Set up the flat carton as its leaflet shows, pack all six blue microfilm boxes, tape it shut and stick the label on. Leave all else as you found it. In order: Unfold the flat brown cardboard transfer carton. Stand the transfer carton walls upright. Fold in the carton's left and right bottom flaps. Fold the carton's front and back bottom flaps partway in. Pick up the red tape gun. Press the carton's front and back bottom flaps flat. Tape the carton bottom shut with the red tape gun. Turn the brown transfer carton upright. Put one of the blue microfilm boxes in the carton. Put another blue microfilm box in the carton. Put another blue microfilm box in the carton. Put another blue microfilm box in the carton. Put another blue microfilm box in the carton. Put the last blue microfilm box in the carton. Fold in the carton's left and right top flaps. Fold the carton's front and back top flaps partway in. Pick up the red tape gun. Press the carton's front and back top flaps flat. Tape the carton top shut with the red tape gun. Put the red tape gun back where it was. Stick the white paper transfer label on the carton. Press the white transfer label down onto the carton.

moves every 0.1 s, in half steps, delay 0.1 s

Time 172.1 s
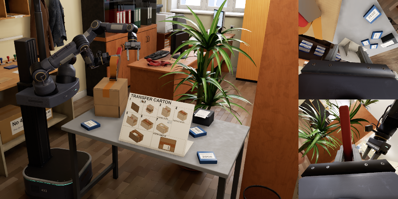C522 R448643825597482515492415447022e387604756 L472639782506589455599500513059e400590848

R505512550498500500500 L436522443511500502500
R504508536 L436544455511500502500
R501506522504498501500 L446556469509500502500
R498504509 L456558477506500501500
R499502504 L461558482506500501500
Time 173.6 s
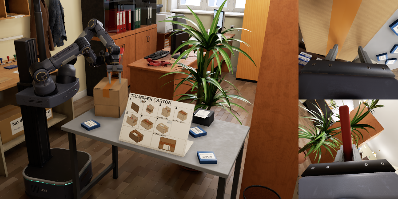C522 R450646841597484516493412453022e386610768 L442677762504596471599500514059e398587836

R501498522 L498510500
R501504524 L498512500
R502510518
R502512508
R498514500
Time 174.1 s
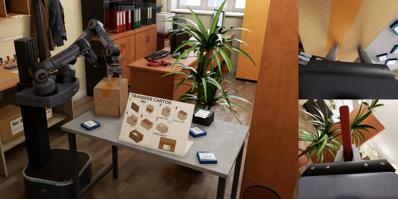C522 R451647847597484515493414450022e386614773 L442679762504595470599500514059e399588836

R497512488
R496512482
R496512484
R497518488492502500500
R500522490 L496512501
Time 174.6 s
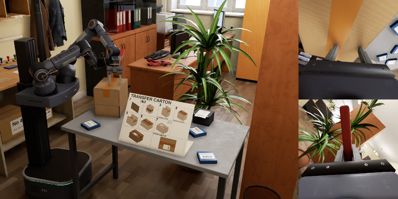C522 R450651846597483515493415448022e387616773 L443679762504595470599500514059e399588836

R500524492
R498524492e508516498
R498524492
R498522492
R498518492494500501500
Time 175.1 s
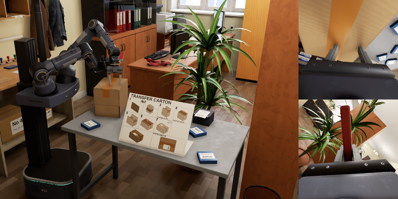C522 R450658845597483515493415448022e388621775 L442679762505595470599500514059e399588836

R498504490500500500500
R497490486508500498500
R495476477516500496500
R494464464523500495500
R494460454530502495500
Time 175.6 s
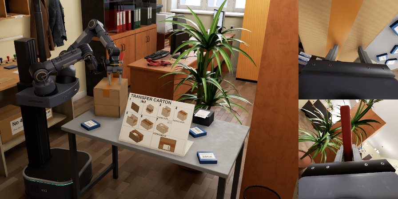C522 R450659842597480513492420441022e389621773 L442679762505595470599500514059e399588836

R493464450530502495500
R493470459521500495500
R493482471514500497500
R496490480
hold
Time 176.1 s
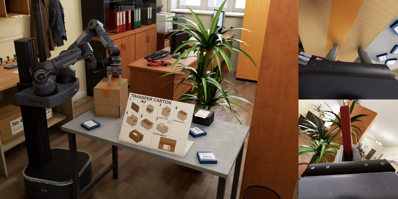C522 R448650832596474507489439422022e391618766 L442679762505595470599500514059e399588836

hold
hold
R504506518486500501500 L496494499502502502500
R509510539476502503500 L498472498
R505504550476500503500e493512530 L511436502498502500500
R502496545478500503500e493504522 L520412508496500499500
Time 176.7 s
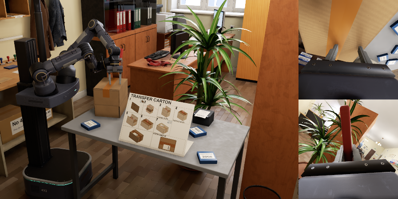C522 R450651835596475508489434426022e390619769 L443677761504596471599500513059e398587836

R500486527480500502500 L527416510496500499500
R499474513486500503500 L529430512496500499500e499500515
R500470508488500503500 L531432511496500499500e501504514
R500470508490498500500 L531436511496500499500
R497466507490498500500 L532440513494500499500
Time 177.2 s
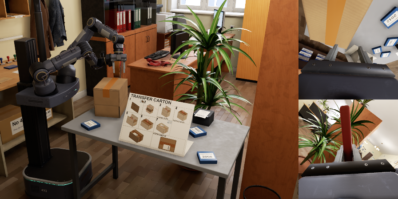C522 R451648843597479511490424436022e388616772 L450657764504594467599500513059e396585841

R497464503490500502500 L532444515494500499500
R498462502492500502500 L533444517496500499500
R498464500494500501500 L533446519494500499500
R496464491494500499500 L541452528491500498500
R493466477 L550460538491500498500
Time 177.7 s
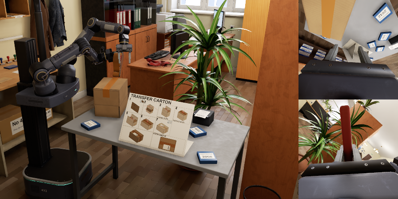C522 R451639844597481513492419442022e386610770 L460639770505592461599500513059e397586842

R492468446500500500500 L552470550489502498500
R487474423502500500500e504466436 L552480556489502498500
R487480423502500500500 L540486548491502498500
R489484435504500499500 L527490537494502499500
R488486439 L521492536496500499500
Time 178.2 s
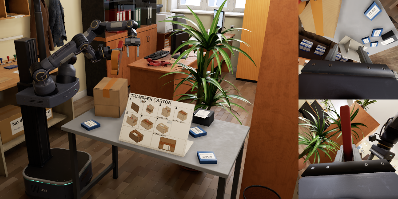C522 R449632830597481513492419441022e385601757 L474632783505588453599500511059e401591846

R488486437502502500500 L521492536496500499500
R487480425506502499500 L521490547496502499500
R486472413506500499500e486474427 L519488555496504499500
R491468424504498499500e482474428 L504492544500508498500
R500468436502496500500 L487500534503512497500
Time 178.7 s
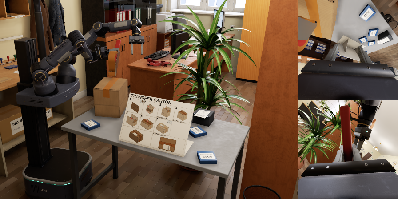C522 R446627811597479512491423437022e382594741 L481630796505586449600500510059e404595849

R517468439504488501500 L474506530505514497500e491498525
R536470432507478505500 L470508538507516496500
R554490449506470507500 L468510540509520496500
R567512468504468509500 L465510545509522494500
R575532477501468512500 L465512547507522494500
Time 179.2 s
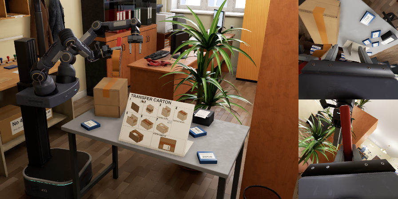C522 R453621795595481526504427432022e374588719 L475631806501588453600497495059e401593856

R576548481498470517500 L464510547507522494500
R573562477495474524500e525554449 L464510547509522496500
R568570474492476528500e526558453 L464510549509522496500
R563578469491482531500 L465510547509522494500
R555580469489488531500 L464510547509522494500
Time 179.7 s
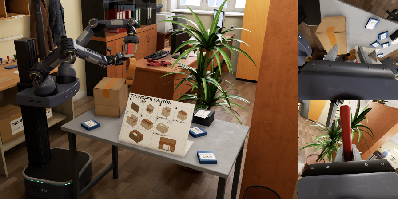C522 R474635789586498551536431437022e380601704 L466635820496592460596493473059e393589864

R548584467489490533500 L462510550509522494500
R543584464490492535500 L464510549507522496500
R534582461490496535500 L465510547507522496500
R528578461490500535500 L467510546509522494500
R521576458488502536500 L466508549509522494500
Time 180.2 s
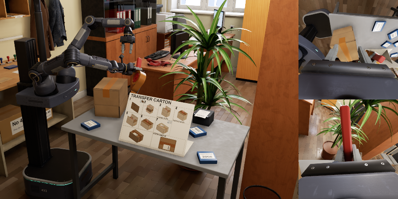C522 R488659779576529557562443447022e385614699 L457639833493595468588490453059e384585869

R515572458488504536500 L466508549509522496500
R511570457490506535500 L466510549509522496500
R506568456489506533500 L465510547509522494500
R502566454489506533500 L465510547509522494500
R499564451489510533500 L466510549509522496500
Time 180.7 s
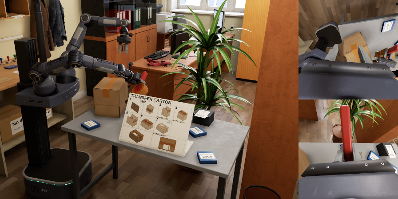C522 R493680768563558551577462448022e390617704 L448642847493597478575490435059e374581871

R495566450487510534500 L466510549507522496500
R490564449487510534500 L466510549507522494500
R486568448487512534500 L464510549509522494500
R482568449489514531500 L465508547509522494500
R477576446489516533500 L466510549509522494500
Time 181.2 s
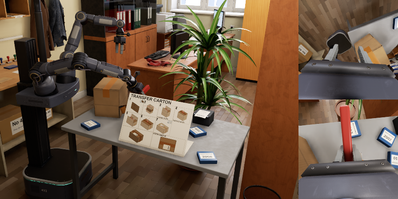C522 R492699754545580539581483443022e395623711 L440645860494599486559492420059e365577871

R475580446489516531500 L468510548509522496500
R475586454488514527500 L467508546509522496500
R475590463489510523500 L467510546509522494500
R481572478493506514500 L471512544507520494500
R489548488495504507500 L474514539507518496500
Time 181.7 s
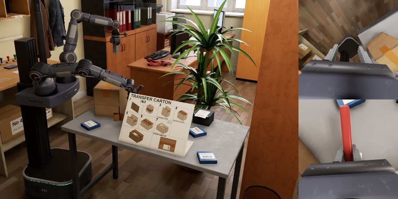C522 R486723742525593527575499434022e399636716 L431648874498600496540497408059e356573868

R494526493 L478516530505514497500
R495518497498500500520 L482518520503510497500
R495508497 L488512511
hold
hold
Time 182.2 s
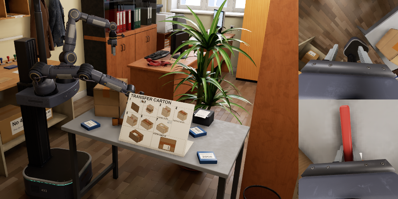C522 R485731740523594525574500432022e400642717 L426653882500600500529500404059e352572866

hold
hold
R496494501
R498474500
R498456498
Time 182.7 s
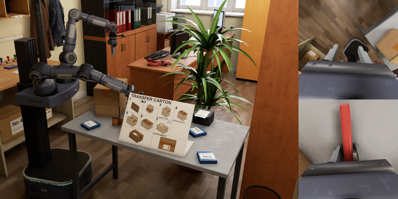C522 R484731740523594525574500432042e400642717 L426653882500600500529500404059e352572866

R498466498
R498486500
hold
hold
hold
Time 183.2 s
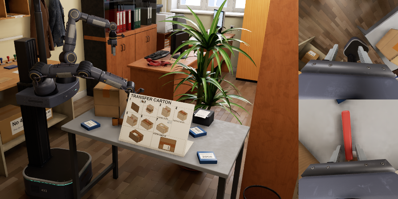C522 R485725740523594525574500432042e400638716 L426653882500600500529500404059e352572866

hold
R497498497 L497498497
L497496497
L497496497
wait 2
R498474498 L499508488494502499461
R496446499502500502478 L502518473485504499500
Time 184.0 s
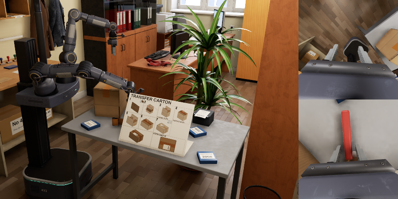C522 R484725740523594525574500432042e400638716 L426653881500600500529500404059e352572866

R489420498510502506500 L506526462477506497500
R481410498516506509500 L508532455470506496500
R473412498523510513500 L507536451469508497500
R467426499528510516500 L507534449469508497500e524520532
R467430497531510518500 L508534447467506497500
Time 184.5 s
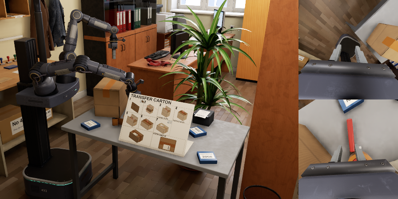C522 R481705740518592535570513430029e396627711 L429661871501597477524478405034e356574870

R465432498531510518500 L507534449467506497500
R462434496533512517500 L509534449469508497500
R460442497531510518500 L507532451469508497500
R456448494531510518500 L507532451469506497500
R451456493530510516500 L507532451469506497500
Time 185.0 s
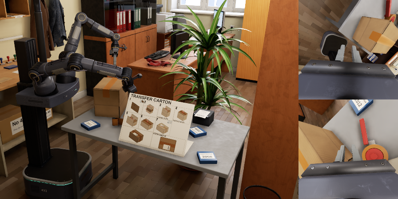C522 R472687739509580559558544431020e390621701 L431670857500586448516449416020e363581879

R445464492530510516500 L507532451469508499500
R439472491533510517500 L507532449467508499500
R436482488531510518500 L507530451467506497500
R433490486531510518500 L508530453469506497500
R433498486531512518500 L508532453469506497500
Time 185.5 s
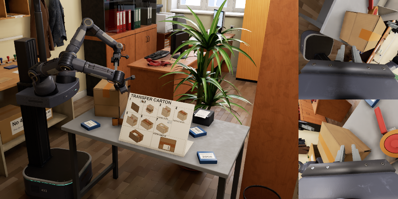C522 R458679737505563577544568442020e379618687 L434679845498568427511428432020e373594890

R440506487530510516500 L506530454469506497500
R442514489530510516500 L506530454469506497500
R446524490531510518500 L508530453469508497500
R453532492531510518500 L506530456469508497500
R459540491530510516500 L506530456467506497500
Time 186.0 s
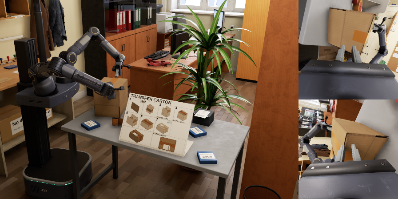C522 R440681733506537593524590463020e368622674 L437689830493540409505409460020e383614899

R461548492530510516500 L506530456467506497500
R463554492531510518500 L506530456469506497500
R467554491531510518500 L507528457471506498500
R470554494528510516500 L505528460471506498500
R479550505521508512500 L501530461479504499500
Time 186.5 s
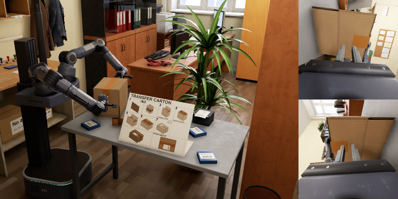C522 R431695731512510599506599490020e363640665 L439697818487511401501401489020e393640901

R489540517512504506500 L498530466489502498500
R495524513 L498518480
hold
L498498500500500500500
hold
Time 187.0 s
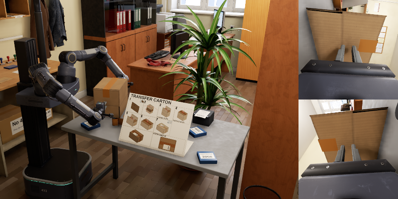C522 R428704733515500599500600500020e362651664 L440703811485500401500400500020e397652899

R501498504 L498498498
R505496515500498500500 L493498489500498500500e497506503
R510494524500496500500 L491500477500494500500e493508506
R510496526500496500500 L492500475
R505498521 L495498479
